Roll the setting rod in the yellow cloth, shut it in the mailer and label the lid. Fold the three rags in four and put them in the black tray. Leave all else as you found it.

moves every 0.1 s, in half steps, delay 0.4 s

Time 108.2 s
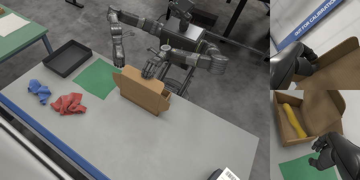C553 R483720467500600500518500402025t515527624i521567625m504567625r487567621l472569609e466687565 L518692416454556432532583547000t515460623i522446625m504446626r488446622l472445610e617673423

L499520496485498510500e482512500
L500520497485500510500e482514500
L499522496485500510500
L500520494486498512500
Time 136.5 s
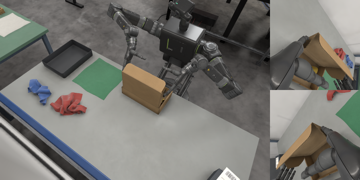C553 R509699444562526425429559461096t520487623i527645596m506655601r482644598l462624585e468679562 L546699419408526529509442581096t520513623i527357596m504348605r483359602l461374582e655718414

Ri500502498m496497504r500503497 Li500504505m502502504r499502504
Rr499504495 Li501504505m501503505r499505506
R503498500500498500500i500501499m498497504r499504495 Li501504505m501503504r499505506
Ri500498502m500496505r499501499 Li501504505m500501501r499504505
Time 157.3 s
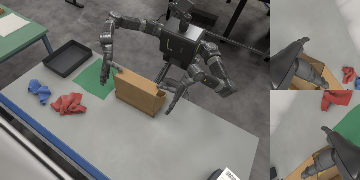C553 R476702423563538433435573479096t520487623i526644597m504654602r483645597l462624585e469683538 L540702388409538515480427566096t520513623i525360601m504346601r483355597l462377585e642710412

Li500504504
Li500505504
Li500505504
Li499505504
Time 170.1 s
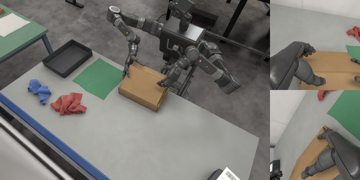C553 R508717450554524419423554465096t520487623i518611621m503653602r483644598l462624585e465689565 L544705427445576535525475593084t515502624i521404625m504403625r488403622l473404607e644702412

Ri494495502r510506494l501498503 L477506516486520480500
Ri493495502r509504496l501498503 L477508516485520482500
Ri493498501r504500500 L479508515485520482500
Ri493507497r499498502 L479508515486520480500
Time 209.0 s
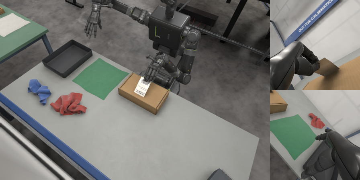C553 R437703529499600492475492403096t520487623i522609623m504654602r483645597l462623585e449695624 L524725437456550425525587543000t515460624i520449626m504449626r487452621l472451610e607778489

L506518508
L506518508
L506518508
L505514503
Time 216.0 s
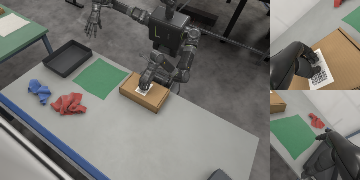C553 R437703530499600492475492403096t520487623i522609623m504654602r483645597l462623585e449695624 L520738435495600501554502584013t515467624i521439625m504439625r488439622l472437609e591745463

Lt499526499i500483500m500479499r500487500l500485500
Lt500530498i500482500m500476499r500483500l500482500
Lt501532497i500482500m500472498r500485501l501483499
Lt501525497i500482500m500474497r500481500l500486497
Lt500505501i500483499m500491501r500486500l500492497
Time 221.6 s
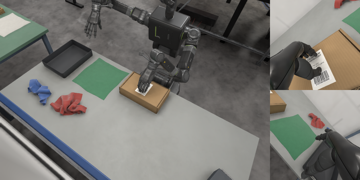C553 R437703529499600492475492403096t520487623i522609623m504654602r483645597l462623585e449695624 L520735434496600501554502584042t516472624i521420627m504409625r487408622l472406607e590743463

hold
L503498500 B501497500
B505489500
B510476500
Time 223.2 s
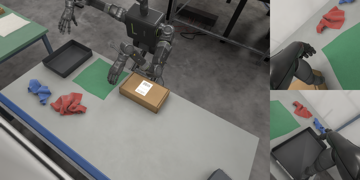C553 R387704539499600492474492404096t520487623i522609623m504654602r483645597l462623585e403695633 L470730444496600500559503581075t515498624i521408625m504408625r487408622l473407608e542740470

hold
hold
hold
hold
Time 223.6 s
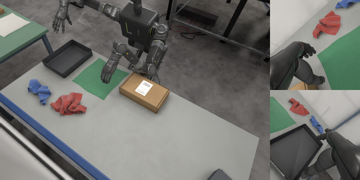C553 R379703541499600492474492404096t520487623i522609623m504654602r483645597l462623585e392695635 L462729446496600500559503581075t515498624i521408625m504408625r487408622l473407608e532740471

hold
hold
hold
hold
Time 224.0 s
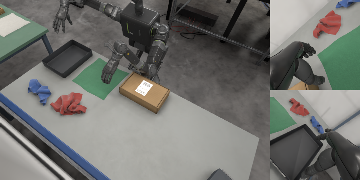C553 R379703541499600492474492404096t520487623i522609623m504654602r483645597l462623585e392695635 L462730446496600500559503581075t515498624i521408625m504408625r487408622l473407608e531740471

hold
Le511490491
Le532472479
Le547456469
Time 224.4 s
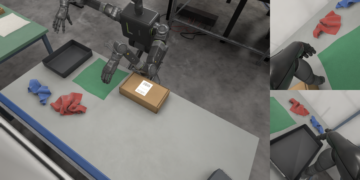C553 R379703541499600492474492404096t520487623i522609623m504654602r483645597l462623585e392695636 L462729446496600500559503581075t515498624i521408625m504408625r487408622l473407608e531740471

Le550446469
Le549444472
Le546440477
Le543438480
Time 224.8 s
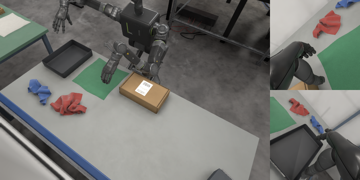C553 R379703541499600492474492404096t520487623i522609623m504654602r483645597l462623585e392695635 L462730446496600500559503581075t515498624i521408625m504408625r487408622l473407608e534737469

Le540436485
Le535434489
Le533430493
Le529432497
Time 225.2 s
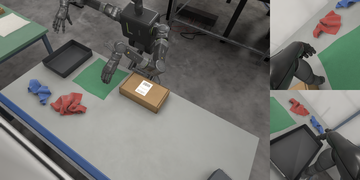C553 R379703541499600492474492404096t520487623i522609623m504654602r483645597l462623585e392695636 L462730446496600499559503581075t515498624i521408625m504408625r487408622l473407608e545726464

Le524432501
Le519430505
hold
hold
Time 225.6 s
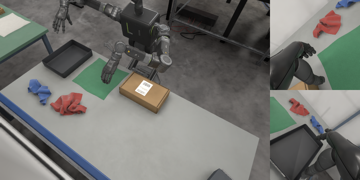C553 R379703541499600492474492404096t520487623i522609623m504654602r483645597l462623585e392695635 L462730446496600500559503581075t515498624i521408625m504408625r487408622l473407608e552712461

hold
hold
hold
hold
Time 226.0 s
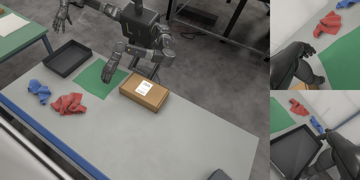C553 R379703541499600492474492404096t520487623i522609623m504654602r483645597l462623585e392695636 L462729446496600500559503581075t515498624i521408625m504408625r487408622l473407608e557699462

R503496503
R500498506500502500500
R495500509499504498500
R490500513497504497500
R485500520496504498500
R482502523495506497500e508510519
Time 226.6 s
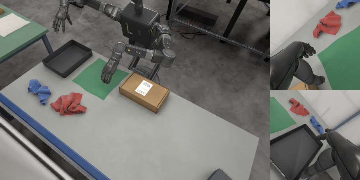C553 R379703541499600492474492404096t520487623i522609623m504654602r483645597l462623585e392695636 L462730446496600500559503581075t515498624i521408625m504408625r487408622l473407608e557700462

R481506527496508495500e509512524
R479508528495508494500e509518524
R478512529494508492500e508528522
R476516528491508489500e510534521
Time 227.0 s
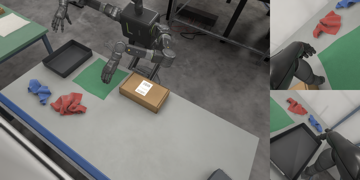C553 R376704544500599490471490405096t520487623i522609623m504654602r483645597l462623585e393697638 L462730446496600500559503581075t515498624i521408625m504408625r487408622l473407608e557700462

R478520526491508489500e508538522
R482524523490506488500e507540518
R486528517488504486500e507544515
R488532510487502485500e506546510 Le500494503
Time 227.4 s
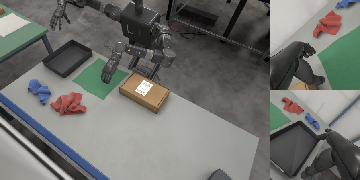C553 R371706549505599485465488407096t520487623i522609623m504654602r483645597l462623585e394701643 L462730446496600500559503581075t515498624i521408625m504408625r487408622l473407608e557700462

R490534501486500486500e502556496
R498532488486496486500e497562487
R506540476486494483500e495564478
R513534463486492483500e495556475
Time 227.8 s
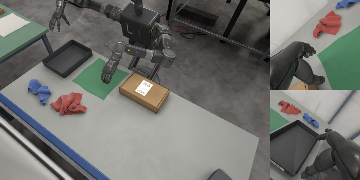C553 R368712553514596477460484410096t520487623i522609623m504654602r483645597l462623585e396710646 L462730446496600500559503581075t515498624i521408625m504408625r487408622l473407608e557700462

R521532454484488484500e492556462
R528526443486484486500e489554452
R534526432489482491500e487550441
R538534427495478497500e485544432
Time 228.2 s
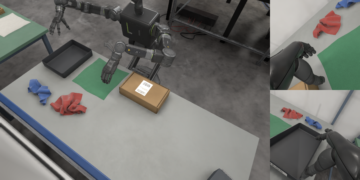C553 R367719551524592469460480410096t520487623i522609623m504654602r483645597l462623585e396722645 L462730446496600500559503581075t515498624i521408625m504408625r487408622l473407608e557699462

R544534424500476503500e485536426
R550534419504474505500e486530418
R558522417505472509500e485518414
R564514418503470513500e486506412
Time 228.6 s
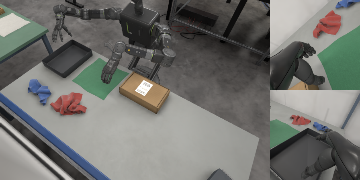C553 R374726537538586465470475408096t520487623i522609623m504654602r483645597l462623585e393733635 L462730446496600500559503581075t515498624i521408625m504408625r487408622l473407608e557699462

R567508421506470516500e489498412
R568500422505470519500e492488413
R569496429505472522500e495480416
R565492435505474525500e497474422
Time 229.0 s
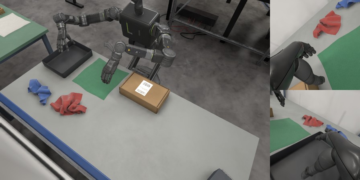C553 R384733520540588475490477403096t520487623i522609623m504654602r483645597l462623585e390738618 L462730446496600500559503581075t515498624i521408625m504408625r487408622l473407608e557699462

R560490444505476525500e498470429
R557488452504476523500e500466435
R552486459504478523500e502466441
R546484464505482522500e503466448
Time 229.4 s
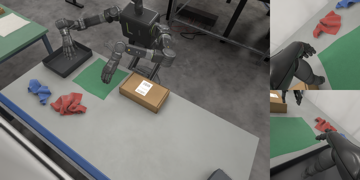C553 R398734505531594487514482403096t520487623i522609623m504654602r483645597l462623585e389736600 L462730446496600500559503581075t515498624i521408625m504408625r487408622l473407608e557699462

R538488471504486520500e504468455
R532488476503488519500e505470462
R526490484503490516500e505476472
R519492489502492512500e505482478
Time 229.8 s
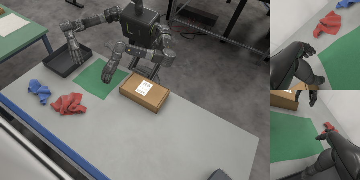C553 R408732495516599494532489406096t520487623i522609623m504654602r483645597l462623585e389729586 L462730446496600500559503581075t515498624i521408625m504408625r487408622l473407608e557699462

R514492491501496507500
R509494495500498506500
hold
hold
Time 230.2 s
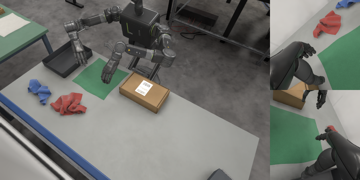C553 R414730490504600498541497409096t520487623i522609623m504654602r483645597l462623585e390723578 L462729446496600500559503581075t515498624i521408625m504408625r487408622l473407608e557699462

hold
hold
R500498503
R500498506
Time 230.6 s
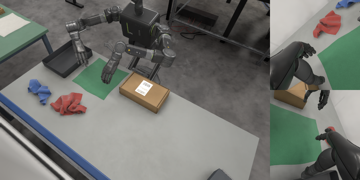C553 R415730489501600498543498410096t520487623i522609623m504654602r483645597l462623585e390721576 L462730446496600500559503581075t515498624i521408625m504408625r487408622l473407608e557699462

R501498504
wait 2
Rt496502500i500499500m500496504r500496505l501499502 Lt500499500m500501500r500499500l500501500
R501500502500504500500t495508501i499492502m500448523r505456525l509481517 L503498503t500494500i500504500m500505500r500504500l500505501
R503502500500512500500t496514501i499487502m500442523r505451524l510473521 L504498505500502500500l500505501
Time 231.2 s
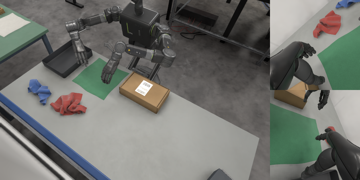C553 R415730490501600498543498410096t520487623i522609623m504654602r483645597l462623585e390721577 L462730446496600500559503581075t515498624i521408625m504408625r487408622l473407608e557699462

R503506500500520500500t498514501i500488500m500452514 L506500508t500494500i500505500m500505500l499502500
R504508499500524500500i500493499r501483502 L508504509499504498500i500505500m500504500r500504500l499499499
R503512500500526500500i500492499m500491500r500489500l501496502 L508508509t500495500i500502500m500501500r500504500
R503514500500526500500i500495500m500489500r500489500l501494503 L508510509499504498500t500499500i500501500m500501500r500501500l499495499
R503516500500528500500i500494500m500495500r500494500l501491503 L508512509i500501500r500501500l499497499
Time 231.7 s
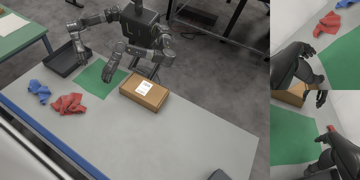C553 R415731490501600498537498407089t515496624i521597627m504604625r487603621l470603603e390722577 L463730446496600500560503580066t515493624i521411625m504413625r487411622l474415610e557699462

R503518500500528500500t500502498i500496500m500495500r500496500 L508514509499504498500l499497499
R503520500500526500500t500499500l500495501 L508516509l500501500
R501520502500526500500t500511501i500492500m500494500 L508518509500504500500l499497499
R501522502500526500500t500504500i500499500m500498500 L506520510502504499500
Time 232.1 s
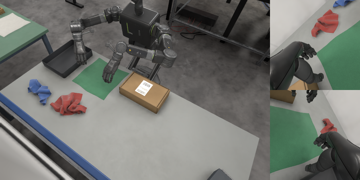C553 R415733489500600498520498402068t515505625i521588625m504588625r488587621l472594607e389723579 L464732448497600499562503579060t515490624i521415625m504415625r487414622l473415610e559700462

R503522503500528500500t500509500i500496500 L508522509500504497500
R503524500500528500500t500499499i500504500 L508524509
R503524500500526500500 L508524509499504498500
R501526502501524502500e502506499 L506526510
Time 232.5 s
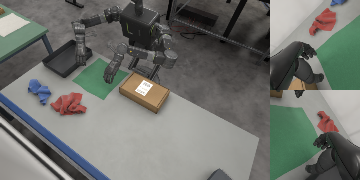C553 R415738489500600498500498400059t515509625i521581625m505584625r488585621l473587609e389724580 L465736449497600499563502577060t515490624i521415625m504415625r487414622l474417611e560702461

R500528503501522502500t500498500e501506502 L507532512500504500500
R498532504500522500500 L509540514500506500500
R500536503500520500500 L509544511500506500500
R500538503498518501500 L506548508500506500500
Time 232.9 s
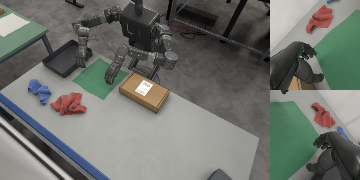C553 R415744489500600498481499402059t515510624i521584625m505584625r488585621l473587609e390727580 L467741451499600499566502575060t515490624i521415625m504415625r487414622l473416611e561704461

R500538503498516501500 L504546505e507518499
R500532503500512500500 L504538505
R501524502 L503524503
R501510502 L501512502
